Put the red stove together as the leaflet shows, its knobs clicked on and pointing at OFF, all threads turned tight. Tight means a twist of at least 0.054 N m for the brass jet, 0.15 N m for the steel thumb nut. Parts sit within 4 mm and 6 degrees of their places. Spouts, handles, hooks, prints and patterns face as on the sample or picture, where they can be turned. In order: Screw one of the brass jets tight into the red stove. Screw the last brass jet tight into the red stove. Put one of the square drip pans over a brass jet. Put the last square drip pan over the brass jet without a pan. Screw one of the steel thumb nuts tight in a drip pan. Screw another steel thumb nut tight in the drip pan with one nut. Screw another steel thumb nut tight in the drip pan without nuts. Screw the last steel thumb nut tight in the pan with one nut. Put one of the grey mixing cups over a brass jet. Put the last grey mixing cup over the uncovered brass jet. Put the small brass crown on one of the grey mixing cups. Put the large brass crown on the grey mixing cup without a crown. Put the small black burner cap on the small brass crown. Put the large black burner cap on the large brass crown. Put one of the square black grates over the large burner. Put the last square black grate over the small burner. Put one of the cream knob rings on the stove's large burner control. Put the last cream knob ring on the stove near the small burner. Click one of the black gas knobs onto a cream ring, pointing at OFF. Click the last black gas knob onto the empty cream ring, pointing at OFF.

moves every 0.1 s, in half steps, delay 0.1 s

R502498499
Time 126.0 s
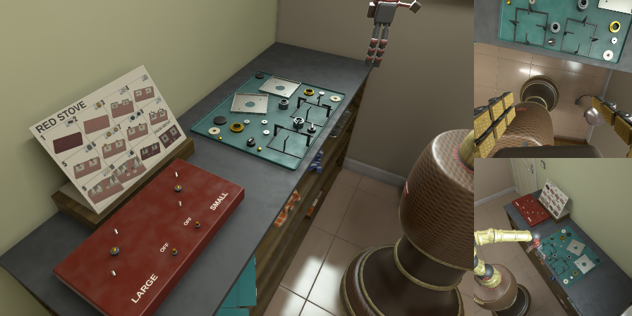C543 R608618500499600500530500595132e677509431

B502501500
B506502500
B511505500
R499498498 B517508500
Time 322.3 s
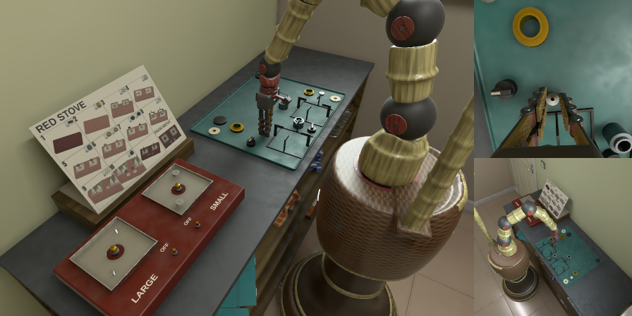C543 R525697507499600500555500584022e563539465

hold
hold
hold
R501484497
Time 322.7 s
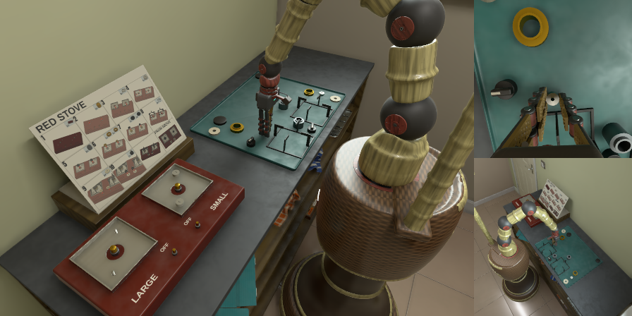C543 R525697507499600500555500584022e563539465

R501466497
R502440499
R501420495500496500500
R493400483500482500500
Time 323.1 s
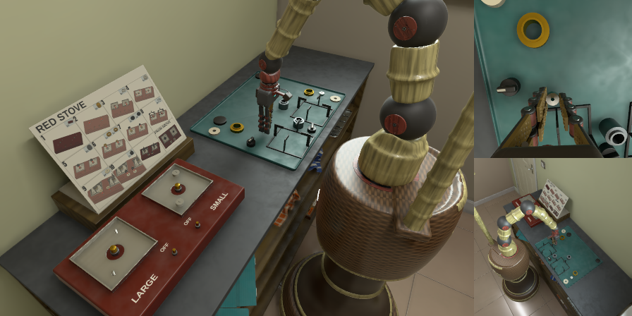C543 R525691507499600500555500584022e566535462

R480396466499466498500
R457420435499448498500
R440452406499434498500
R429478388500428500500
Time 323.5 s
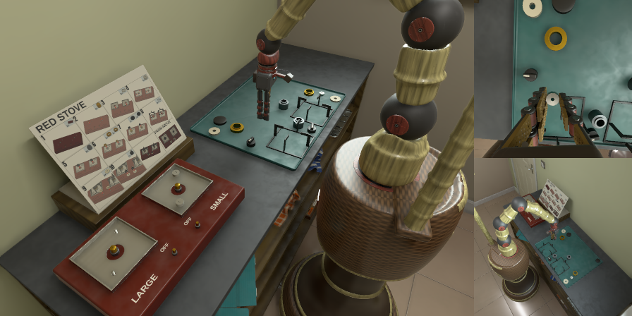C543 R520672500499600501534500594022e572525450

R427486388498426501500
R429488388498426501500
R429488388498426501500
R429490388498426501500
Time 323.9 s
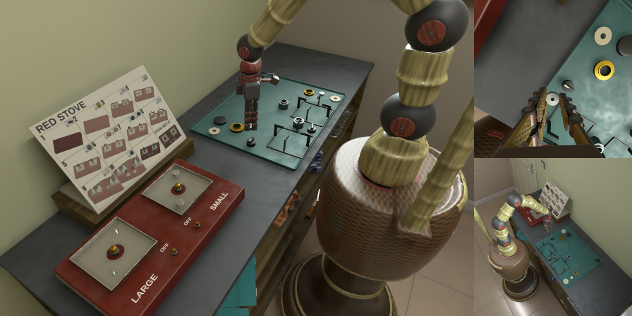C543 R505668477500600501482499598022e568523439

R429492388496424500500
R428492389496424500500
R428490389498426501500
R428490389498426501500
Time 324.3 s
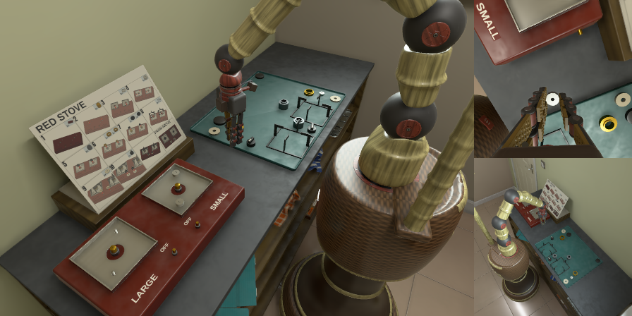C543 R490667453500600501434500575022e561524430

R429490388497426502500
R428490389497426502500
R428492389498426501500
R428494389498424501500
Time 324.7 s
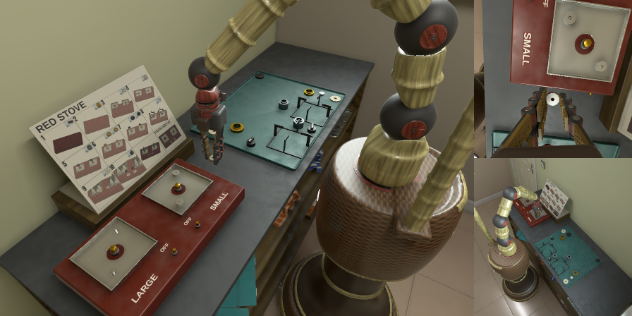C543 R474665430500600501405499531022e554526421

R428494389497424502500
R429494391497426502500
R429496391498426501500
R428498389498426501500
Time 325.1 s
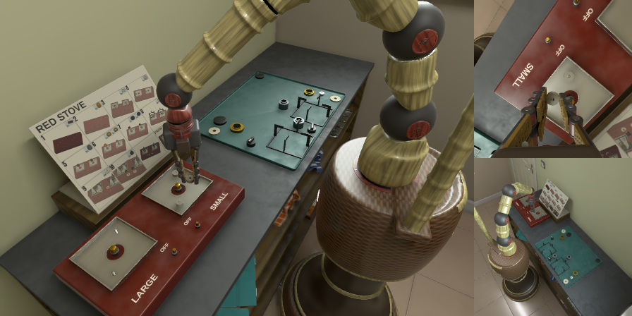C543 R459664406500600500403500477022e544531412

R429500388498426501500
R429498388498426501500
R429498391498426501500
R429498391497426502500
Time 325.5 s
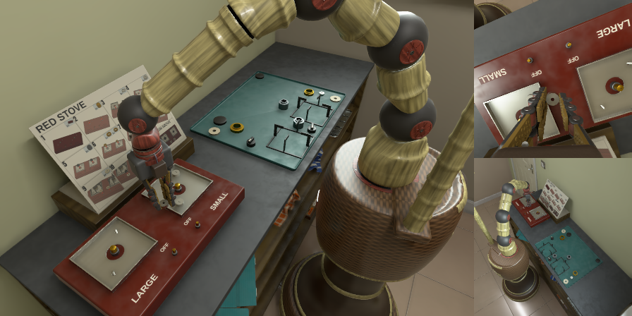C543 R444664383500600501428501431022e533540401

R430498390497426502500
R433500395498430501500
R439506404498434501500
R448516419497444502500
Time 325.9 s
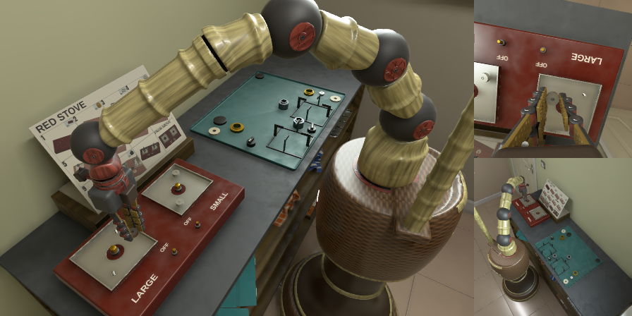C543 R429664360500600500473500404022e522553389

R460522436497452502500
R474530460499464503500
R488534479499474503500
R498526492498486501500
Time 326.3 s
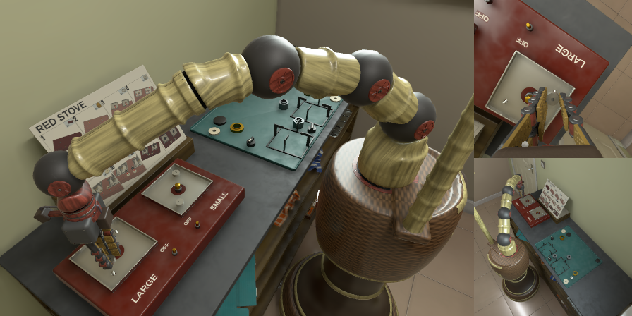C543 R419669346500600500508500400022e514567381

R503514501
hold
R504500502
hold
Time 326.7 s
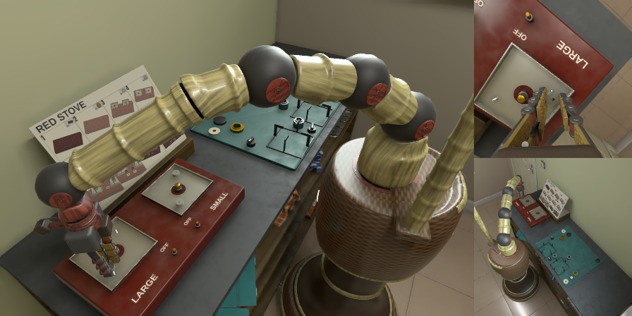C543 R419674345500600499515499401022e513570381

hold
hold
hold
R505496504
R506494506
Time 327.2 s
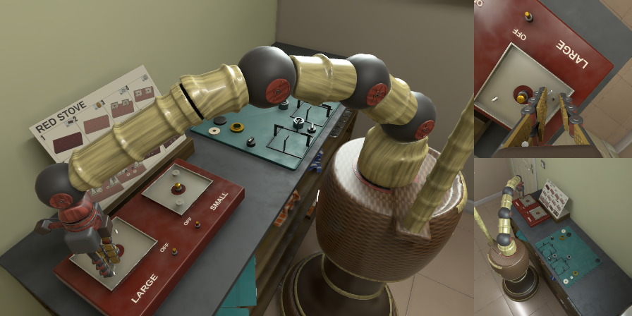C543 R419674344500600499515500401022e513570381

hold
hold
hold
R503500501500496500500
R503504501498492501500
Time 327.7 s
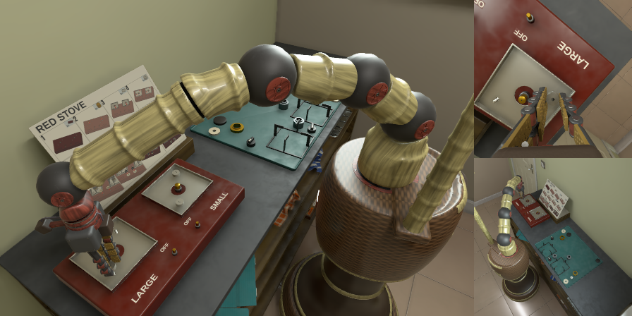C543 R419674345500600499514500401022e513570381

R503508501498492501500
R504508502
R504508502
R504508502
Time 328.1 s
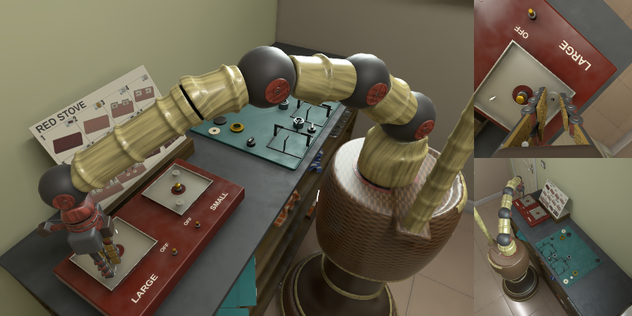C543 R419676345500600499519499402022e513571381

R504508502
R504508502
R503506501
R503504501
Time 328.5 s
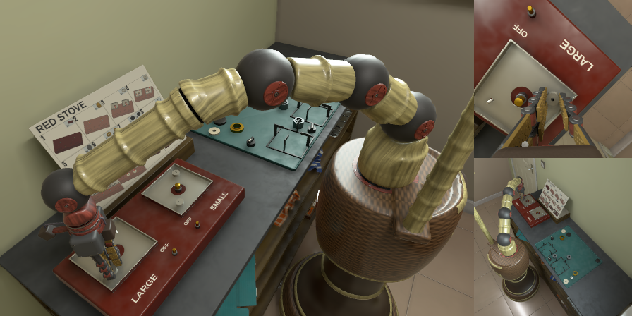C543 R419679345500600499519499402022e512572381

hold
R504500502501500502500
hold
hold
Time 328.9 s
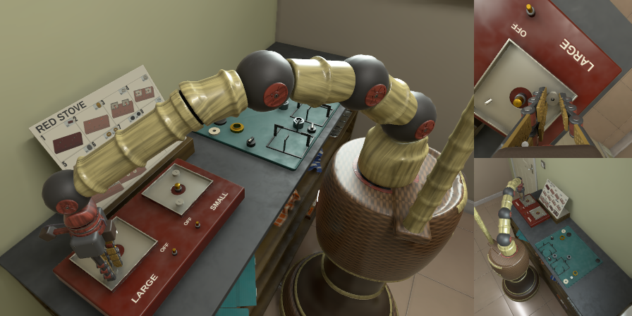C543 R419679345499600499519499402022e512572381

R504500502500548500500
R504500502500594500500
R504498502500616500500
R504498502500618500500
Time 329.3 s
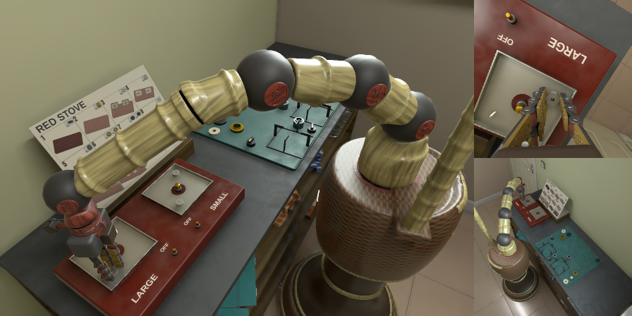C543 R419679345499600499487499401022e512572381

R504498502500618500500
R504498502500616500500
R504498502500616500500
R506498503500618500500
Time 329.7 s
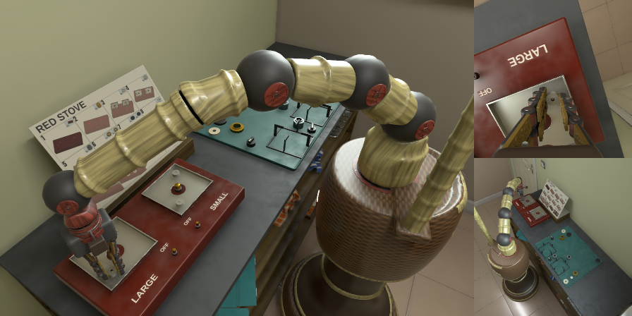C543 R419679345499600499417499445022e512572381

R506498503500618500500
R506498503500616500500
R506498503500616500500
R506498503500616500500
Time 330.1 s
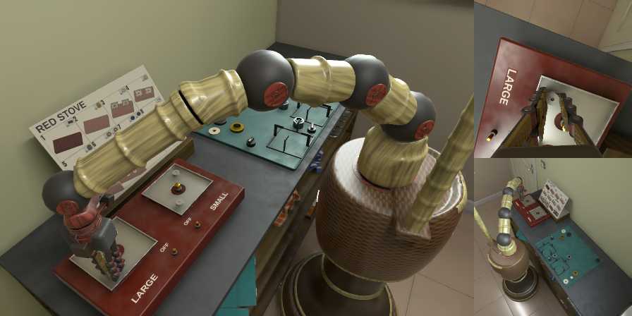C543 R419679345499600500404499526022e513572381

R505498501500616500500
R505498501500618500500
R505498501500618500500
R505498501500616500500
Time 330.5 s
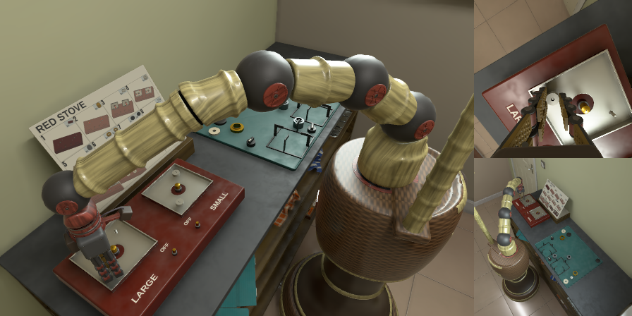C543 R419679345499600500456500590022e512572381

R505498501500616500500
R505498501500616500500
R505496501500618500500
R504496500500618500500
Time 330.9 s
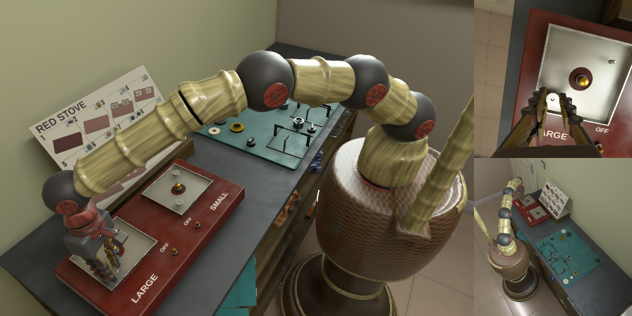C543 R419679345500600499538501592022e512572381

R504496500500616500500
R504496500500616500500
R503496501500616500500
R503496501500616500500
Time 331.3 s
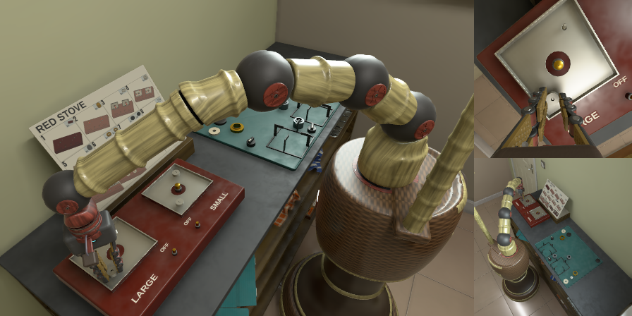C543 R419679345500600499595501532022e512572381

R503496501500616500500
R503496501500618500500
R503496501500618500500
R504496502500608500500
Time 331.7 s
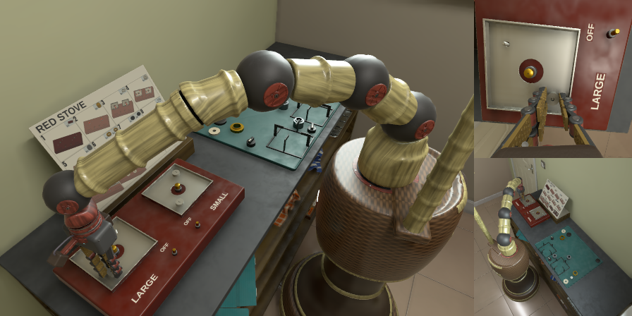C543 R419679345500600499586500450022e512572381

R504496502500568500500
R504496502500526500500
hold
hold
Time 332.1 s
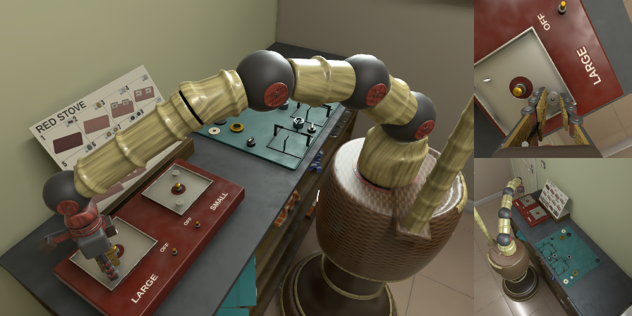C543 R419679345499600499550500414022e512572381

R504496502500500500510
R504496502500500500509
hold
hold
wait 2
